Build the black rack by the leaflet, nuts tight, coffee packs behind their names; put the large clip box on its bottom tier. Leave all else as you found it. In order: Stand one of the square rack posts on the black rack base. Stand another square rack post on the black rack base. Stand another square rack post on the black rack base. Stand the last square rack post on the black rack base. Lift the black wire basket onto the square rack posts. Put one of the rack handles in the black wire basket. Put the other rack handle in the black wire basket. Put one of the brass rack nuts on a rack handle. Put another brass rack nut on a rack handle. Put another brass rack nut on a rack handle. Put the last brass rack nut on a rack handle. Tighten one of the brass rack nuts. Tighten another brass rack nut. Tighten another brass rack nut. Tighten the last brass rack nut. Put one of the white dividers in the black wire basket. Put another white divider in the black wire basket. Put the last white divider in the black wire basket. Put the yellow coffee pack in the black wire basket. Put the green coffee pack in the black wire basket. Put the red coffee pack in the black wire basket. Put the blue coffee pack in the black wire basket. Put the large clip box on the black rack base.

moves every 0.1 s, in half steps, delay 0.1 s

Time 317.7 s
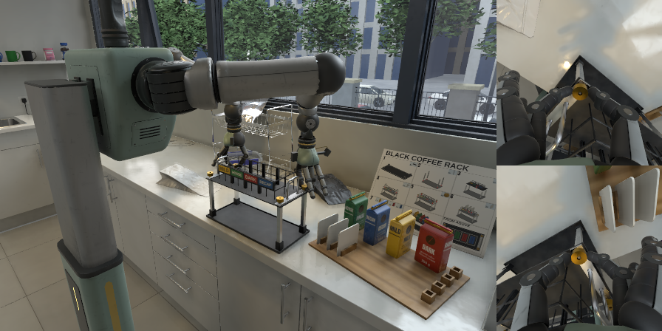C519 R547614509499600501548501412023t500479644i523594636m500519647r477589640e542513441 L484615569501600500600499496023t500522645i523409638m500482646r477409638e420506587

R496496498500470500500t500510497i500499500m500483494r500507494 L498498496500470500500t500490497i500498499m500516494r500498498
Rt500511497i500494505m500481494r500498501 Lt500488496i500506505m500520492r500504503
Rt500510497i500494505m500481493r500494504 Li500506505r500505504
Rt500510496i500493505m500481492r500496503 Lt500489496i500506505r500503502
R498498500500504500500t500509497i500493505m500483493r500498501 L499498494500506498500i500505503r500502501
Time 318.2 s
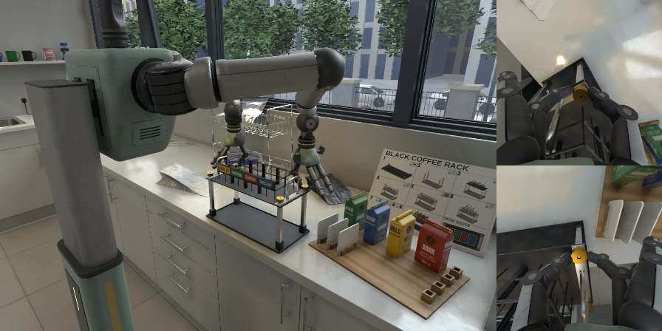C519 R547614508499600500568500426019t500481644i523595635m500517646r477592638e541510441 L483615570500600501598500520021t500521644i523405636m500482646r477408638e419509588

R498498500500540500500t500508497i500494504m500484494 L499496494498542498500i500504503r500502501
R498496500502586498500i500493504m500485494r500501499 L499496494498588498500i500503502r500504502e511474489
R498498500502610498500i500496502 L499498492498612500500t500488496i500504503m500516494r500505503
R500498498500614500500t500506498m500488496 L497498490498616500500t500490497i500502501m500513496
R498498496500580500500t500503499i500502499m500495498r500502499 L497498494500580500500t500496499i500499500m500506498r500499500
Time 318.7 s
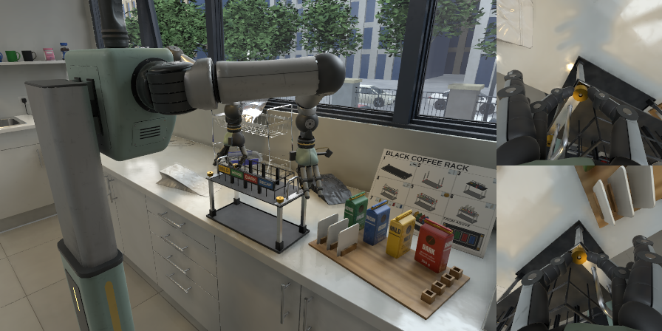C519 R547614509500600501510501400018t500481644i523585642m500517646r477585643e542513440 L483615570500600500590500457018t500521644i523412641m500485645r477414641e420505587

R498498498500526498500t500500499i500503499m500501500r500501500 L496498496500528500500t500500499i500498499m500501499r500497498
R498498498500466500500t500500499 L495498494498470500500t500501500m500501499
R496498498500414500500t500500499r500499500e497484512 L496498496500416498500m500501499r500498498
R496498498500390500500t500499500m500501500r500501500 L496498498500390498500t500501500m500501499r500497498
R498498498500388500500t500498500i500502498m500503500 L496498498500388500500t500502500m500500499r500495496
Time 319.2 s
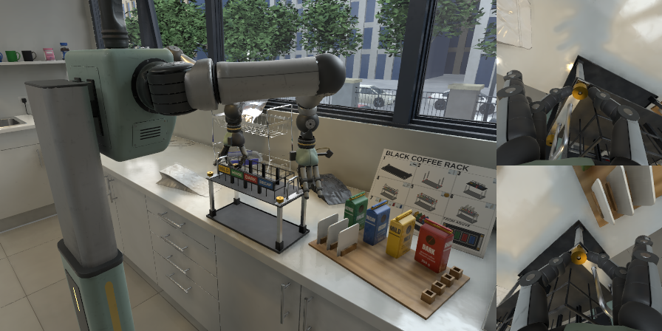C519 R547614509500600501529501404022t500479644i523588641m500518646r477584643e542513440 L483615569501600500597499474022t500522644i523411640m500483646r477415642e420505587

R498498500500424500500i500503498m500504500r500501500 L498500498500424500500
R498498500500470500500i500504497 L498500500502470500500r500495496
Rt500499501r500507495 Lr500495497
Ri500509493r500509494 Lr500497498
Rt500499501i500514489m500499500r500516487 Li500490492m500498501r500488491
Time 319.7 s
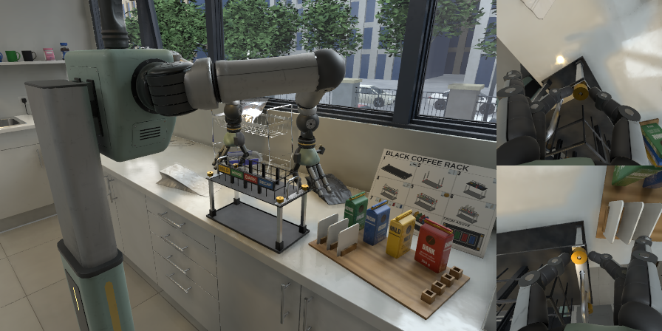C519 R547614509499600500568501427027t500477644i523589640m500522646r477587642e541511441 L483615569501600501598499520024t500524645i523411640m500482645r477413641e419509588

Rt500503500m500496500 Lt500496500i500487489m500497501r500485488
Rt500504500
Rt500504500m500496500 Li500493494
Rt500502500m500499500 Lt500499500i500497498m500502500
Rt500506498i500499501m500489496r500499501 Lt500493498i500502502m500512497r500499499
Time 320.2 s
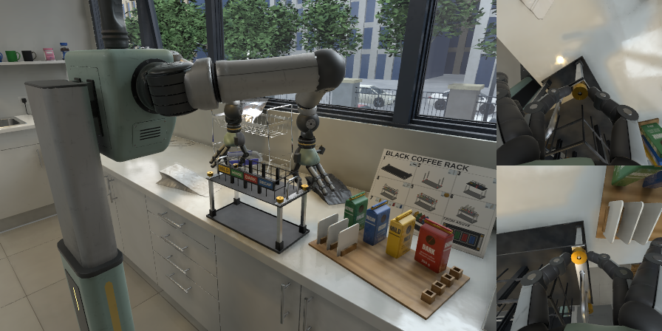C519 R547614509499600500568501426022t500479645i523602629m500519646r477602629e542511441 L484615569501600501598499520024t500522645i523398629m500480646r477400632e419509588

Rt500515494i500496503m500477490r500497503 Lt500485494i500506505m500524490r500502502
Rt500522490i500493506m500467483r500495504 Lt500478491i500506505m500531484r500505504
Ri500493505r500494505 Lt500479491i500506505r500507505
Rt500521491i500494505r500494505 Lt500478490i500506505m500530484r500507505
R496496498500502500500i500494505r500494505 L498498498500502500500i500506505r500507505
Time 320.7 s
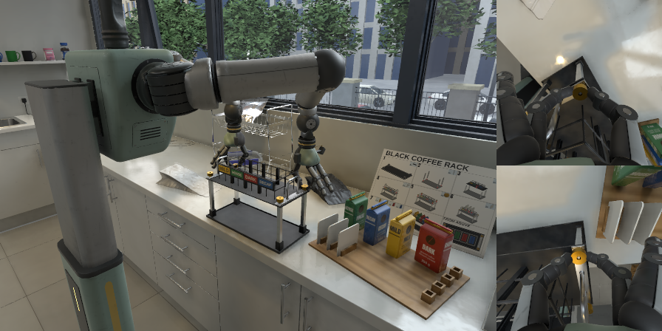C519 R547614508499600500568501426017t500481644i523596635m500516645r477597633e542511441 L483615569501600501598499520018t500520644i523404634m500484645r477406636e419509588

R496496498500514500500i500493504r500493505 L498498498500516500500i500507505r500507504e504492498
R496496500500530500500i500494504r500493504 L496498498500532500500t500479491r500507504
R496496500500540500500i500496503r500493504 L496498498500538500500
R496496498500540498500i500493504r500493504 L496498498498538500500i500503502r500506503
R498496498500526498500i500495503r500493504 L496498496498528500500
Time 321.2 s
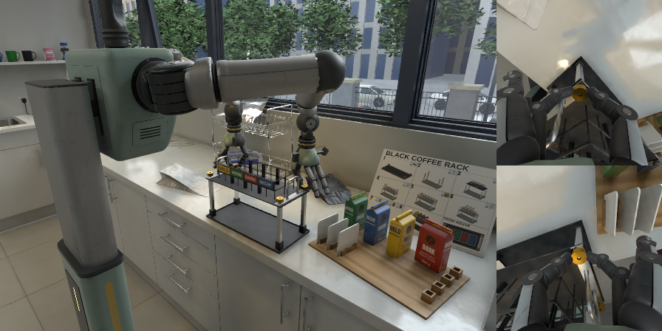C519 R547614508499600500553501415017t500482644i523589640m500516646r477588639e542512441 L484615569500600501600500501018t500520644i523411640m500485645r477415642e420507588

R498496498500510500500t500518492i500499500m500473487 Lt500482493i500502501m500526488
Rt500508497i500504498m500488496r500500499 Lt500492497i500500499m500511496r500499500
Rt500499500m500500501r500504497 Lt500501500i500498499m500499500r500497498
Rm500501500r500505497
Lt500501500m500499500r500498499
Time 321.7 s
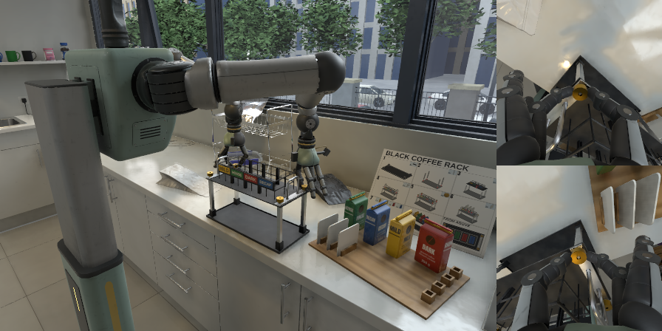C519 R547614508500600500543500410019t500480644i523588641m500517646r477584642e542512441 L483615569500600500599500489019t500521644i523413641m500484645r477417643e420507588

R498498500t500500499m500500499
R498498500500498500500t500499499m500502499 L498498500500498500500t500502500m500498500
R498498500500486500500t500497499m500504499 L498498500500484500500t500502500m500497500
R496498500500470500500t500497500 L498498498500470498500t500502500
R496498498500462500500m500502500 L498498498502462498500m500499500
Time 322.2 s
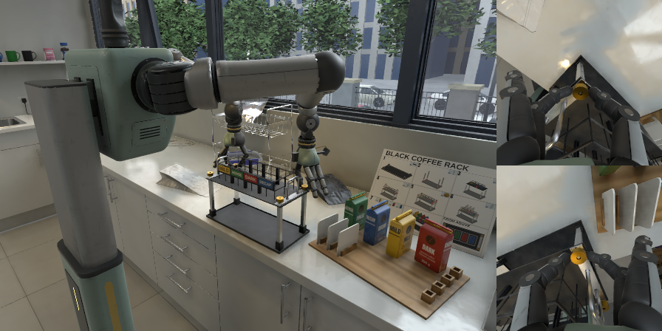C519 R547614508499600500549500413025t500478644i523588641m500521645r477587640e542512441 L483615569500600500600500497025t500524644i523411640m500481645r477415642e420507588

R496498498500462500500i500505496m500502501r500507496 L496498500502462500500i500496497m500497500r500492495
R498498498500476500500r500509495 L496500500500476500500m500497501r500488492
R498498500500490500500t500498501i500511492r500509494 L498498500500490500500i500490492m500496501r500488492
Ri500511491r500509493 Li500490492r500489492
Ri500509493 Li500490492
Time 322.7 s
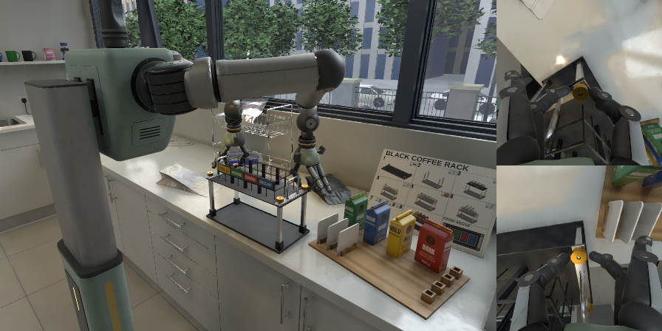C519 R547614508499600500568501426030t500476644i523590639m500523646r477595635e542511441 L483615569500600501598499519028t500525644i523409639m500478646r477405636e419509588

R496498498t500500501i500509492r500506495 Li500494495
Rt500504500m500496500 Li500494495r500498498
Rt500505500i500507494 Li500496497
Rt500505500m500496500
Rt500502500m500498500 Li500498498m500498500r500497497
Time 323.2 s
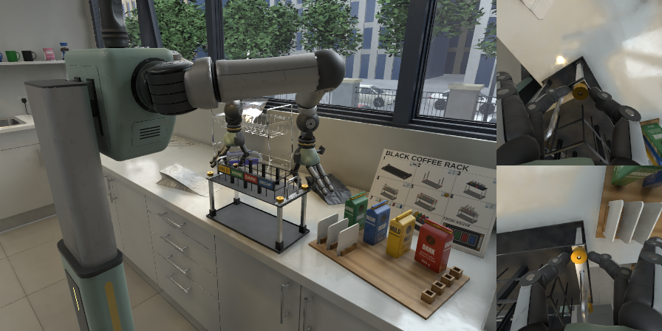C519 R547614508499600500568501426026t500477645i523598633m500521646r477603629e542511441 L483615569500600501598500519030t500525644i523401632m500477646r477400632e419509588

Rt500505498i500501499m500492498r500497502
R498498498500504500500t500510496i500497503m500486495r500494505 Lt500501500m500499500
R498498498500540500500t500513495i500493505m500482493r500494505 Li500498499r500496496
R496498500500586498500i500492506r500494505e502510500
R498496500500610498500t500512496i500494505r500494505 Li500499499
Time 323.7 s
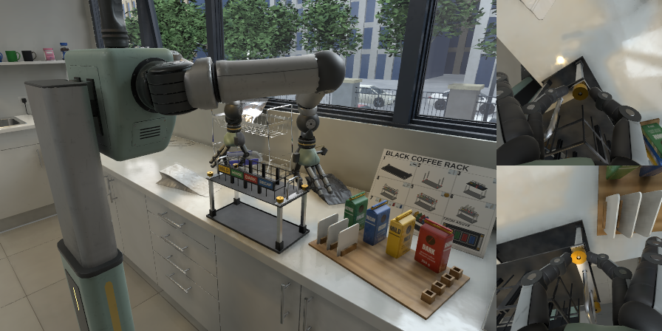C519 R547614508499600500550501413018t500481644i523596635m500516645r477597633e542512441 L483615569500600501598499519032t500525644i523398630m500475646r477401632e419509588

R498496500500614498500t500510497i500495503m500486495r500495504
R502498500502580498500t500504499i500499500m500495499r500499500
R506498499502528500500t500499500i500503498m500502501r500503497 Li500497497
R510498497500466500500m500503501r500502498
R508498497500416498500t500498500i500503498m500503500r500504497
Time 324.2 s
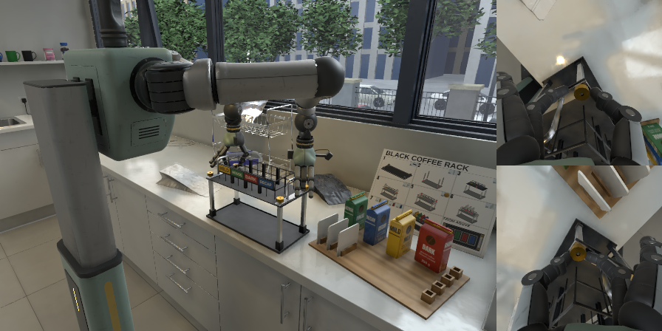C519 R546614509499600501491501400019t500480644i523594636m500517646r477594635e542515440 L483615569501600501598499519032t500526644i523400631m500475646r477401632e419509588

R502498498500390500500e497478512
R498498498500388500500t500499499m500501499r500502499
R496496498500422500500
R496496498500470500500t500499500m500501500 Lm500501500
hold
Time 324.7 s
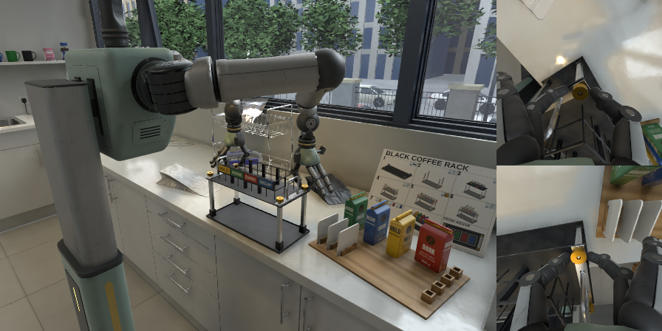C519 R547614508499600500567501426024t500478644i523595635m500519645r477597633e542511441 L483615569500600501598500519032t500526644i523400631m500475646r477401632e419509588

Ri500502499m500501500r500501499
Rt500499501i500508494m500502501r500505495
Rt500503501m500498501
Rt500504500
Rt500505500m500496500
Rt500504499i500502498m500495499r500501500
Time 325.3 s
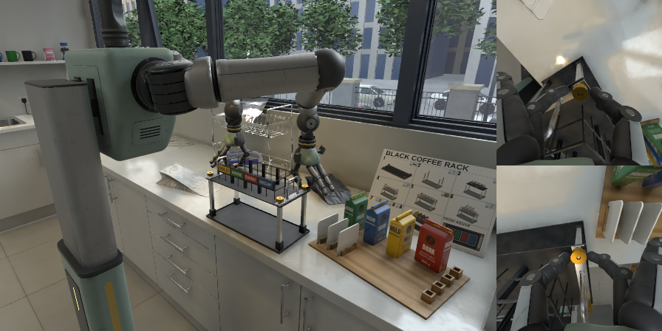C519 R547614508499600500568501426024t500478645i523600631m500520646r477601630e542511441 L483615569500600501598499519032t500526644i523400631m500476646r477401632e419509588

Rt500511496i500499500m500483493r500499502
Rt500519492i500496503m500472486r500496504
Rt500522490i500494505m500469483r500494505
Rt500523490i500495504m500469484r500493505
Ri500496503r500494505
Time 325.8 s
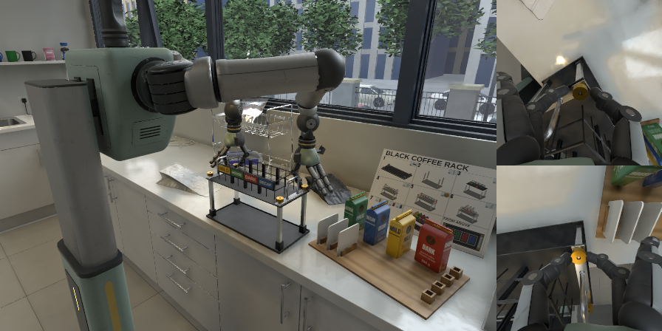C519 R547614508499600500567501426018t500481644i523595635m500516646r477601631e542511441 L483615569500600501598500519032t500526644i523400631m500476646r477401632e419509588

Ri500497502r500494505
R496498498500514498500i500497502r500493505
R496498498500530500500
R498498498500538500500t500521491i500498501m500470485
R498498500500540500500t500520491i500498501r500495503
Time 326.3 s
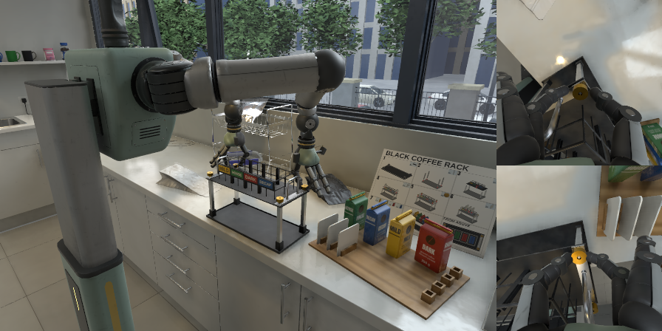C519 R547614508500600500562500421017t500482644i523590640m500516646r477591639e542511441 L483615569500600501598499519032t500526644i523400631m500476646r477401632e419509588

R498496500500528500500i500497501m500471485r500494503
Rt500517493i500497501m500475488r500495503
Rt500507497i500500501m500489496r500501500
Rt500499500i500502499m500500501r500504498
Rm500501500
